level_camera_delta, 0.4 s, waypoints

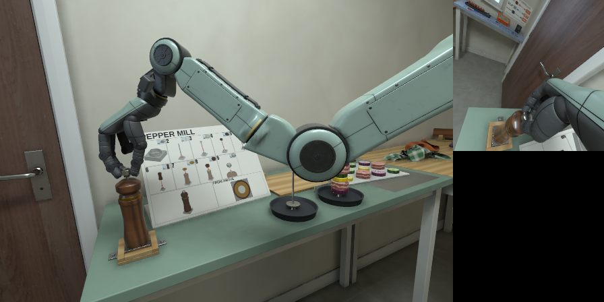R -234 122 486, -1 100 -1, -99 0 16, 13, tips 19 41 148, 31 75 149, 8 72 149, -13 52 67. Base. Camera 325, -1 19 98, 100 6 0

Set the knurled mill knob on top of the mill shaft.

R500511500501502499487t503531487i497481493m499486493r500500500 B500500500
